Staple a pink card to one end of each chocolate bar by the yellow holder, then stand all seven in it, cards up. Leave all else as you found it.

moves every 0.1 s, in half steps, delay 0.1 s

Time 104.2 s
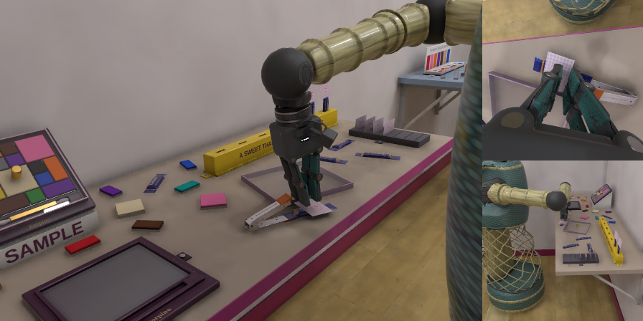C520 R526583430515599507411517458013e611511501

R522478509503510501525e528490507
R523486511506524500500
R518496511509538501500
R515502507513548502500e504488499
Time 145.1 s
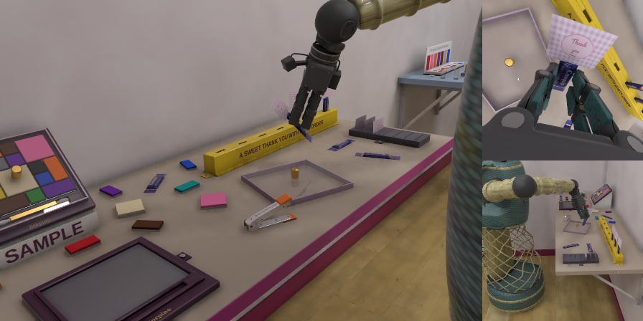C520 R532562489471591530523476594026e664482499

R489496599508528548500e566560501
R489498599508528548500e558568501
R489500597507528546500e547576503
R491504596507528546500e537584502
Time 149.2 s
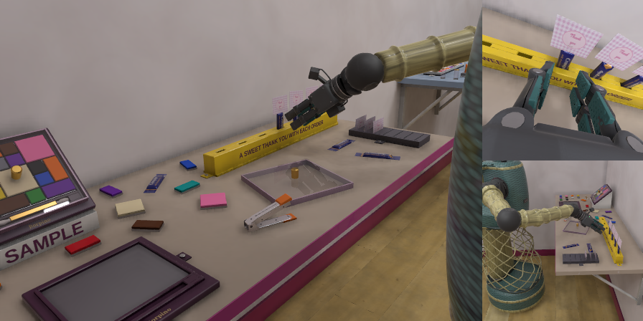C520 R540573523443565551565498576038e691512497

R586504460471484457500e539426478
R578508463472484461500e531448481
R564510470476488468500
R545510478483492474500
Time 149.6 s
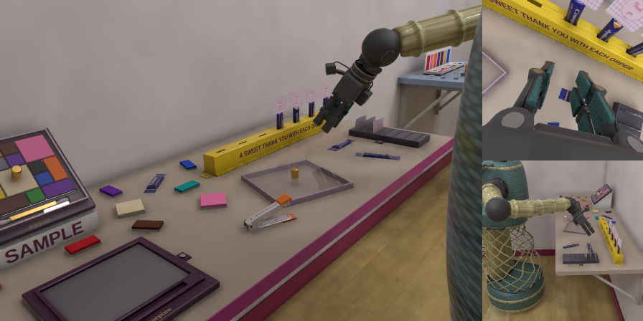C520 R555574516458584534557496582038e698502493

R544510481483492474503
R561518475478488467500
R579524466474486462500e508486493
R588530459471486457500e503492497
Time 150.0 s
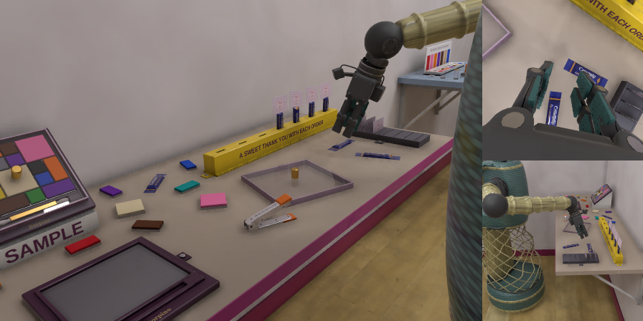C520 R567577511474595519550496587041e700497492

R579530465472486461500e500496500
R557524474479488469500
R535516484487494479500
R516506490
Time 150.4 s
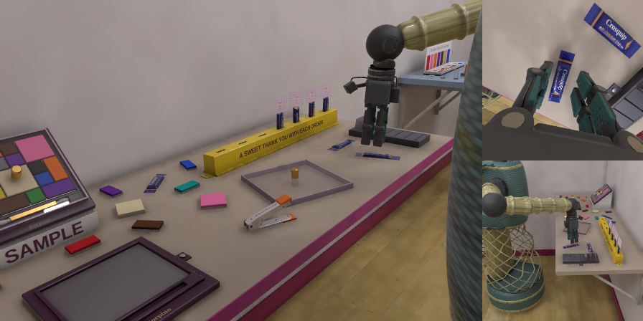C520 R582583505497600501541500591041e701496491

R503500497
hold
hold
R502518499
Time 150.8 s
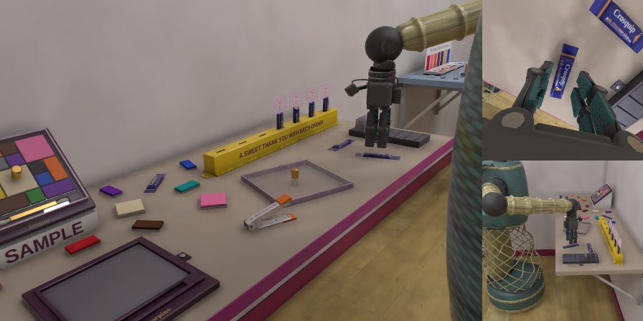C520 R583583504500600500541501591041e700495491

R506536498502498499500
R503542497e499522504
R501534497
R499520498
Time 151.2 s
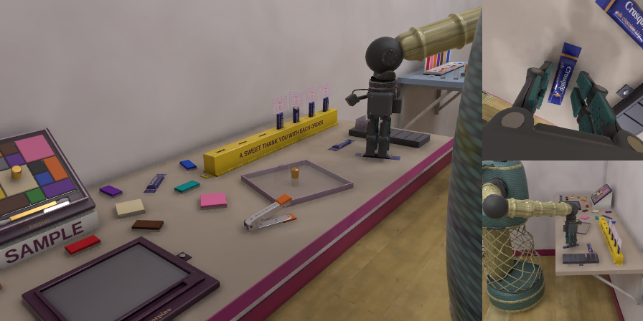C520 R584590504500600500540500592041e700498492

R500504500500500500483
hold
R500500500
hold
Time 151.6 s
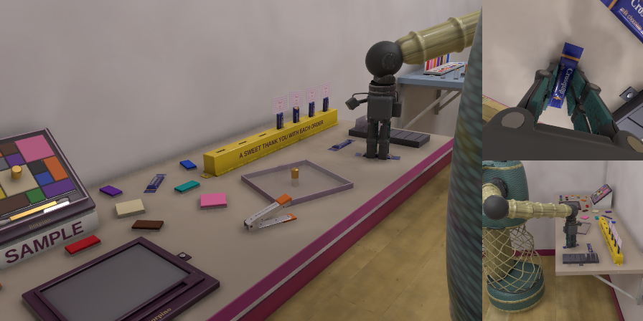C520 R584592504500600500540500591026e699499492

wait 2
R499496498
R496478495
R492458488500496500500
R472454463500486500500e484478503
R453462436499476498500e460480514
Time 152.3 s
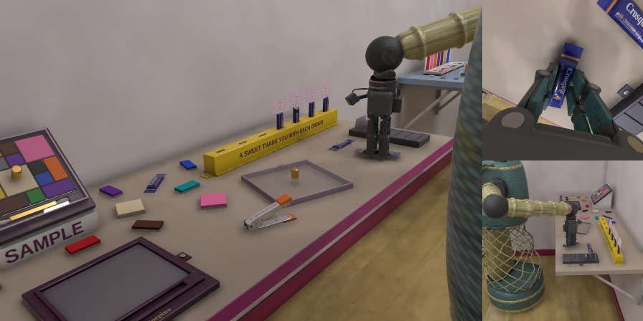C520 R583587503500600500539500592026e699497492

R435474415499468498500e436480522
R429480404500464500500e426480523
R430488401500464500500e417482524
R435494408500466500500e417486522
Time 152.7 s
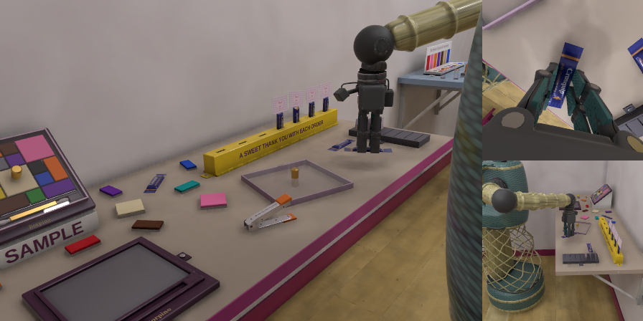C520 R571581486501600500518500598026e687492496

R449498431498474501500e434494516
R464500451498482501500e453498510
R465500455498484501500e453498510
R456504441500478500500e434498512
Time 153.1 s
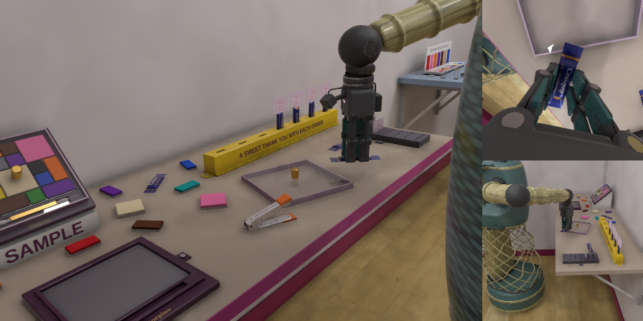C520 R560580470501600500498500600026e672490500

R439508421500470500500e410498514
R429514404498464501500e388500511
R428520400498464501500e378506508
R432522407501466502500e382510502
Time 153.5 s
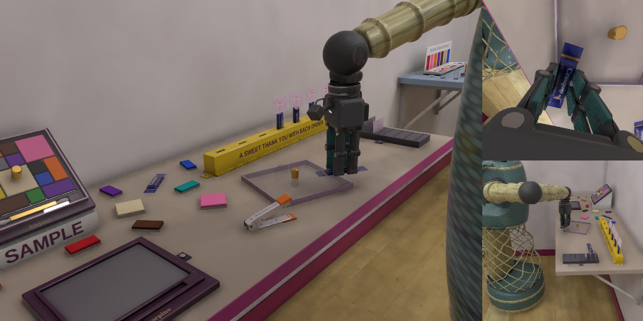C520 R548582454501600500477500597026e653490502

R447520427501474502500e406514498
R465516448498482501500e435514497
R483508476498492501500e470510500
Re494504500
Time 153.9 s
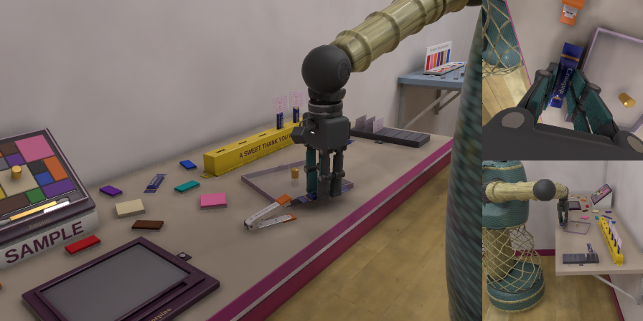C520 R536587438501600500458500591026e632492502

R500500500
hold
R497500499
R492508488498498505500
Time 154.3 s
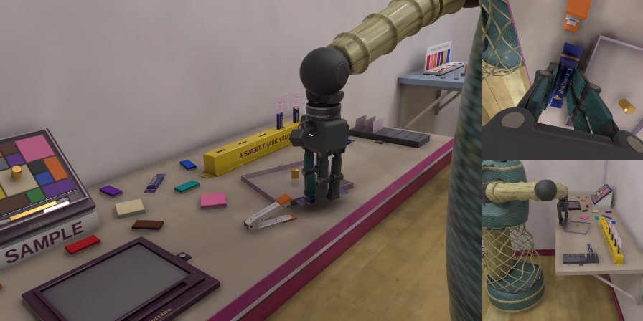C520 R536587437500600500457500591026e631492502

R486514477495498510500
R481516475495500510500
R476514479e480522503
R475512483
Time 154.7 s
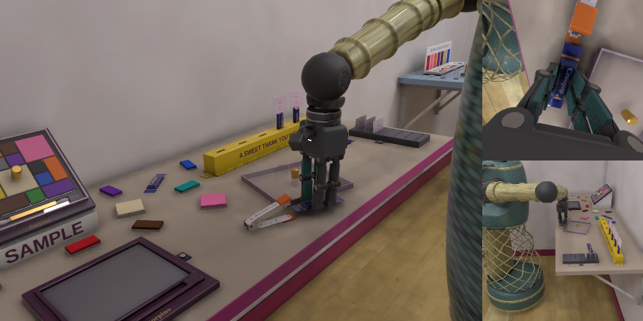C520 R533589433495600497457500590026e629495503

R479508488
R489504493
R497500497500500500512
hold
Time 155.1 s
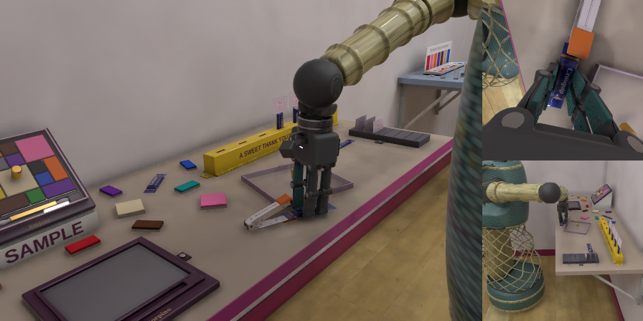C520 R529591431495600497457500590026e624497502

hold
hold
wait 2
R500496500
R501476502
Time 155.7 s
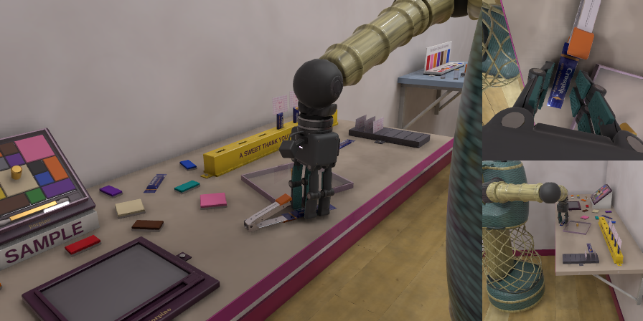C520 R529591431495600497457500590038e624497502

R504454507500498500500e521476499
R519450531500496500500e549476502
R535458560502494499478e578478505
R550464584502492499500e601482504
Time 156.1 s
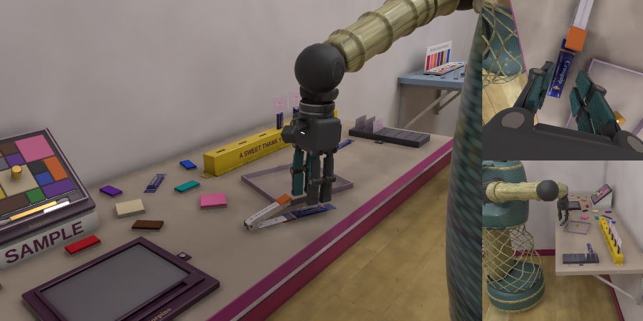C520 R531584434495600497456500590038e629493502

R557466599501492497500e614484501
R562468606501490497500e622492498
R562474606501490497500e612498493
R563480609501490497500e606500489
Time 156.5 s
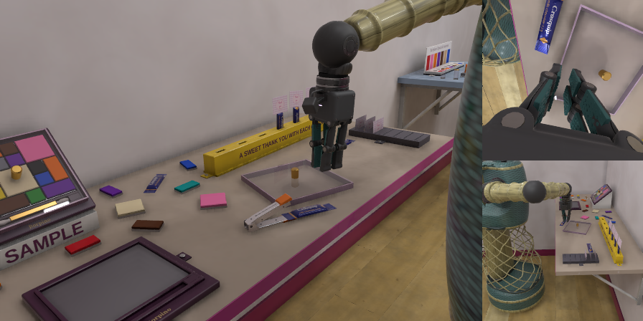C520 R542576454495600498450500587016e653490502

R562482608501490497500e599504485
R561486604504490499500e592506483
R557488597504492499500e574506483
R543492576501494497500e550504487
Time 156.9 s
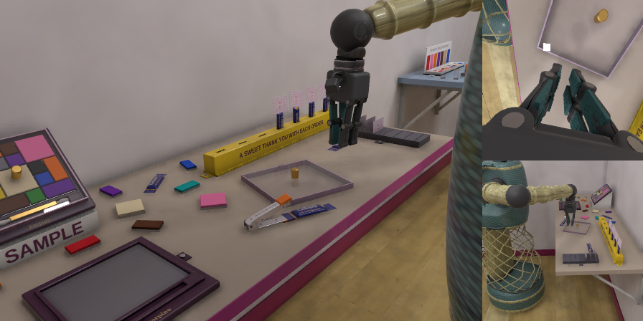C520 R556572477496600498444499583016e675491499

R530496555501496497500e533504491
R528496550502496499500e528502490
R531496555502494499500e535506490
R546494577502492499500e546510486
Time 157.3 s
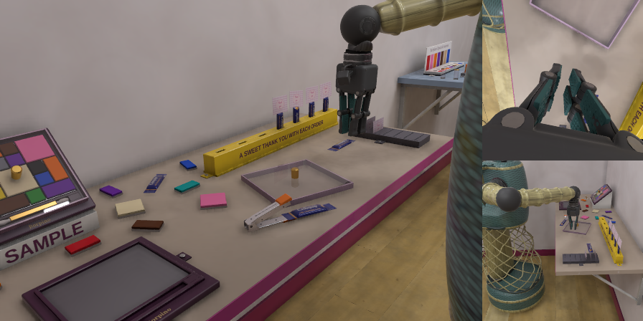C520 R564571491497600498440499580016e685492496

R557496597501492497500e545510484
R562498608501490497500e547512484
R562500608504490499500e544516485
R562504608504490499500e536516488
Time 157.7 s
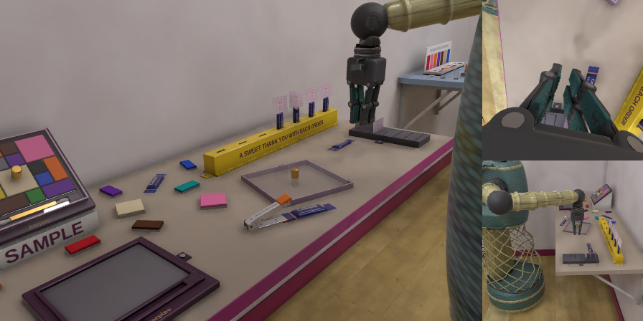C520 R575570511498600498435500576016e695495493

R562508608501490497500e526510489
R560510606501490497500e522510490
R555510599504492499500e515514495
R543510576504494499500e506512500
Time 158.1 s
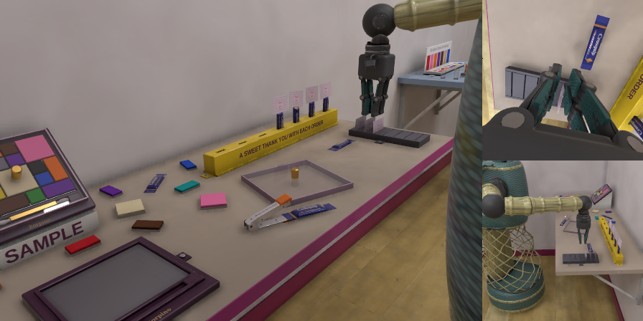C520 R589571534498600499429500571016e702498491

R530508551504496499500
R513504525
R502500506502498499500
hold
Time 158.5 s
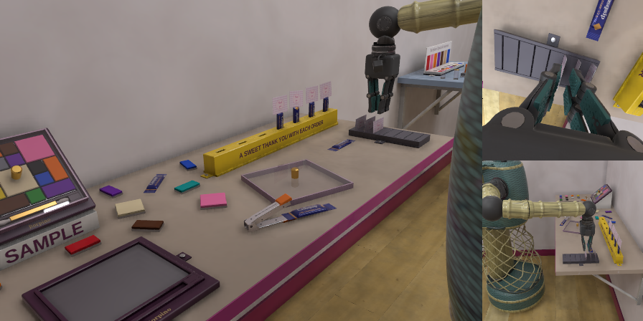C520 R596573547499600500427499569016e703499490

hold
R499518498496502495500
R499536498496502493500
R498540501496500495500
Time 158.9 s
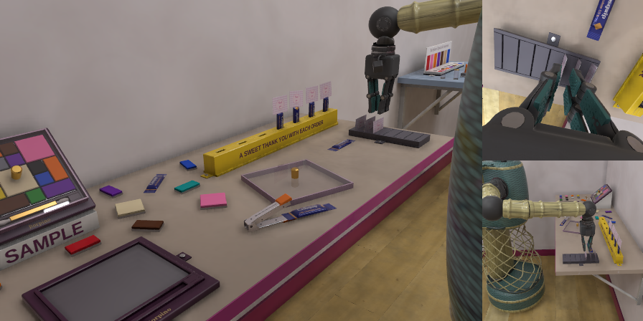C520 R596575546501600499427501569016e701500491

R500530500
R499516498
R499504498502500499484
Re502504499
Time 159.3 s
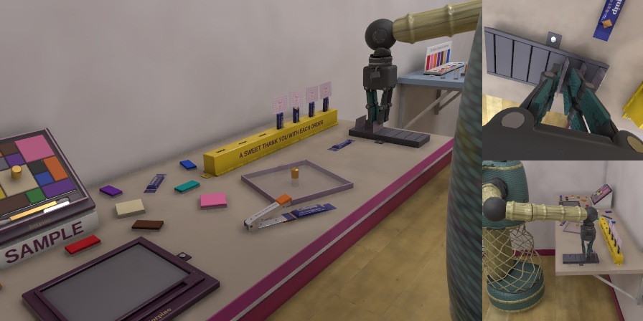C520 R596581547502600498427503568016e700501492

hold
hold
hold
hold
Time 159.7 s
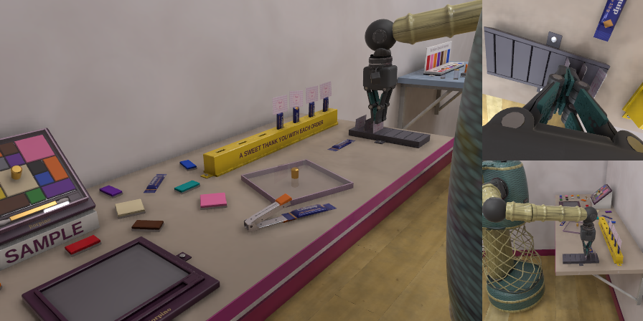C520 R596581547503600498427503568000e700502492

R497496499
R497478499
R494460494
R482460472500492500500e501486497
R469472447499484498500e492492503
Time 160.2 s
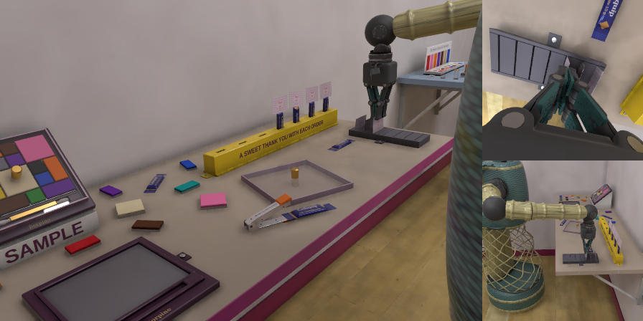C520 R596577546503600498427503568000e701499492

R456478422499476496500e485490505
R445476402499470496500e479480505
R440478394499468496500e469478508
R439482390499468496500e464484512
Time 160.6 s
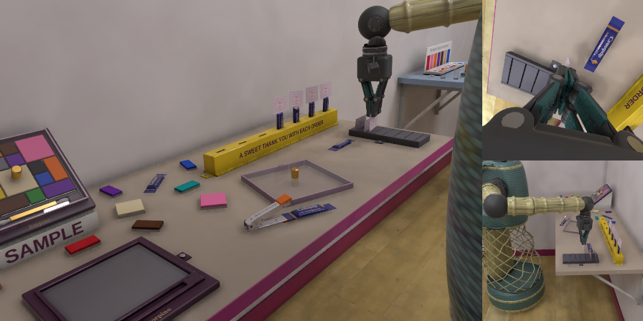C520 R587571530505600499417504555000e698496492

R439488390497468497500e456484515
R440494392497468497500e446484516
R441496396499468496500e444486517
R443498401499470496500e438488517
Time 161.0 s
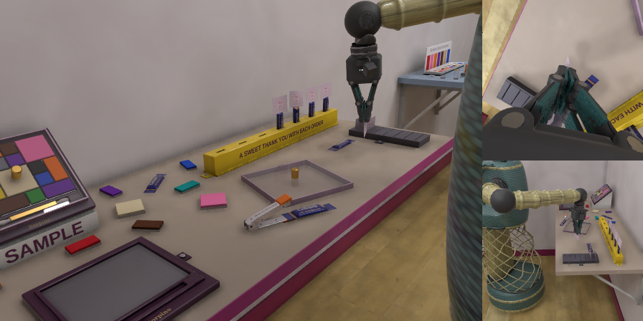C520 R574569507508600500406507533000e689492495

R454498423497478497500e448490514
R469500445497484499500e463494509
R473500452497486499500e465494508
R468502443499484498500e455492509
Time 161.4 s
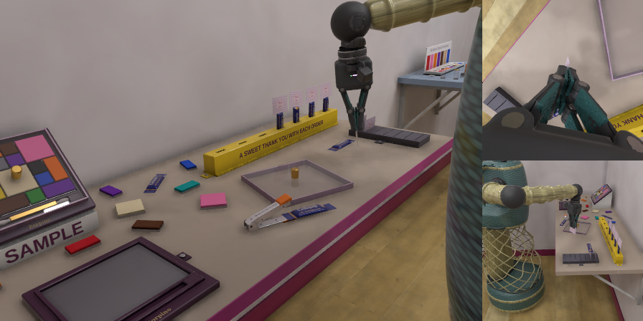C520 R565568490510599501402510516000e678490498

R454504423499476498500e436492511
R443506403499470496500e416492514
R440508394499468496500e401494513
R439510390499468496500e393494509
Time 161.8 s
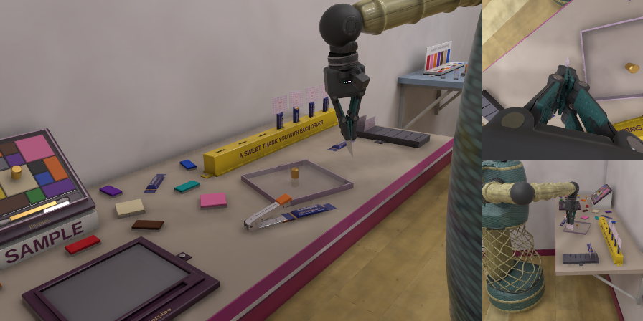C520 R556569474512599503401512499000e664488501

R440516392497468497500e387500505
R440518392497468497500e382506500
R441520396499470498500e382504494
R445522402499472498500e384510489
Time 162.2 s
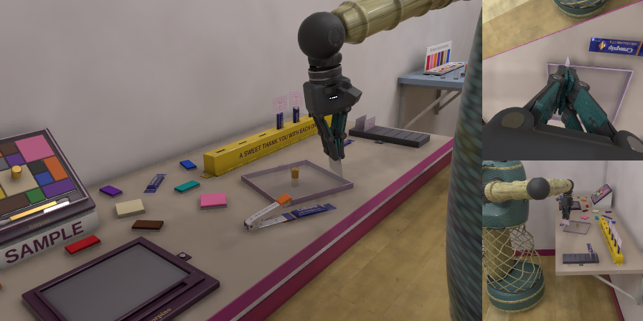C520 R543572450514599505404515475000e639488502

R457518424497478499500
R472514448497484499500
R488508477
R496502495
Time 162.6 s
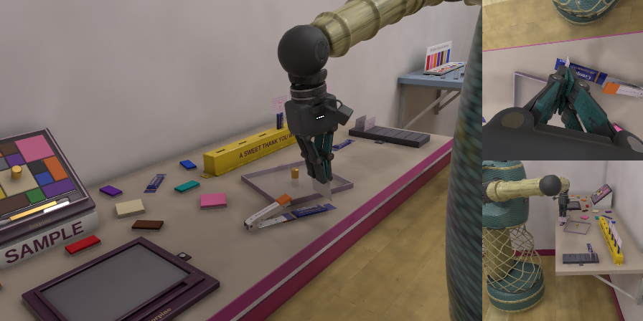C520 R533576433515599507410517459000e619489500

hold
R500500500
hold
R500506500
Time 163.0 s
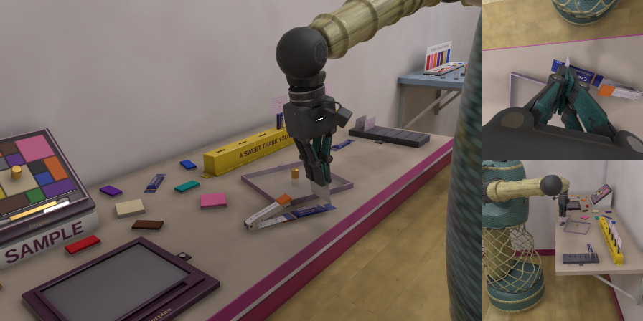C520 R533577433515599507411516458000e618489500

R500514500500498500500
R500518500
R497516499e497514503
R497508499
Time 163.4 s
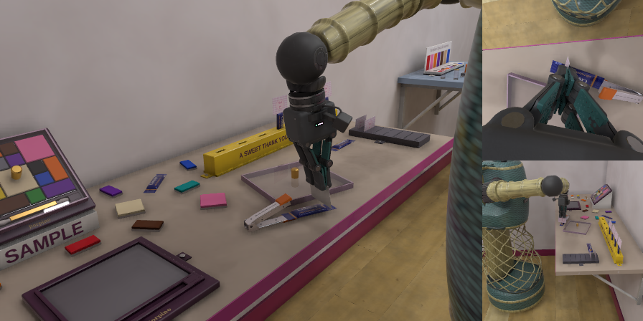C520 R533579433515599507411516458000e617490500

R500502500500500500510
R502500499500500500507
hold
hold
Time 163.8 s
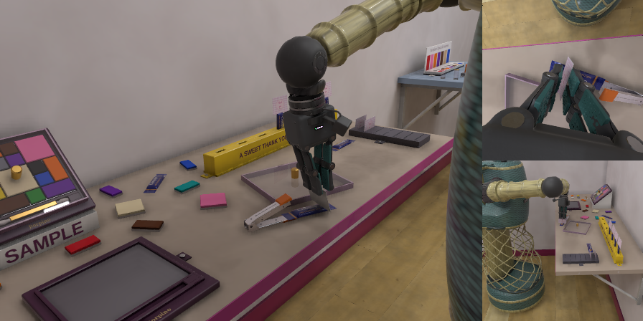C520 R533580433515599507411516458014e617491500

hold
hold
R497500499
R490500495
R482504489
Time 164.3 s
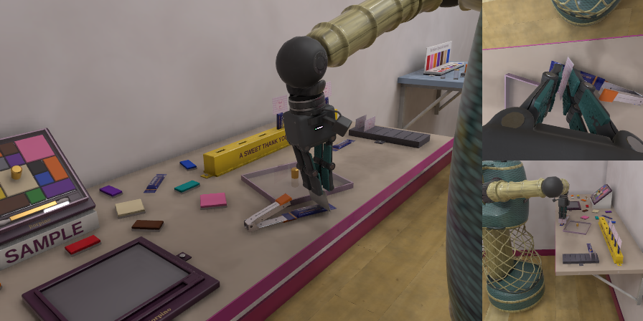C520 R533581432515599507411516458013e617491500

R477510489
R478516491e476518498
R480518492
R485516493
